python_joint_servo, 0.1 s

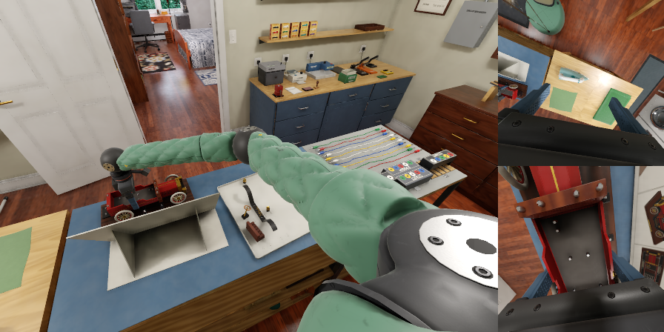R joints 70 16 -89 69 -107 79 151, 895 23 77, 0 0 -100, -99 13 0, 94. L joints 36 113 -17 114 116 -101 16, 469 650 656, 0 0 -100, 0 100 0, 110. Torso joints 882. Base. Head -34 41. Camera 133 -40 789, 62 -42 -66, -56 -83 1
right.servo_j([1.227, 0.280, -1.547, 1.198, -1.860, 1.375, 2.639])
right.gripper.move(0.094)
left.servo_j([0.633, 1.974, -0.292, 1.985, 2.024, -1.763, 0.275])
left.gripper.move(0.110)
torso.move(0.882)
base.move(0.000, 0.000, 0.000)
head.move(-0.589, 0.721)

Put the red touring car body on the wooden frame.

right.servo_j([1.226, 0.280, -1.547, 1.197, -1.860, 1.376, 2.638])
right.gripper.move(0.109)
